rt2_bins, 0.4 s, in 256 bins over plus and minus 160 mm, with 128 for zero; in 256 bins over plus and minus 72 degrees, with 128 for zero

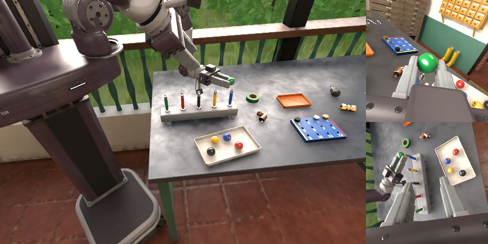R 343 310 381, 5 63 -77, 77 -52 -38, 41. L 259 593 151, 98 19 0, 19 -98 12, 30. Camera 682 6 588, -58 45 -68, 65 76 -4

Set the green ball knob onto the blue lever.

0 128 127 128 128 128 128 143 135 128 118 128 128 128 202
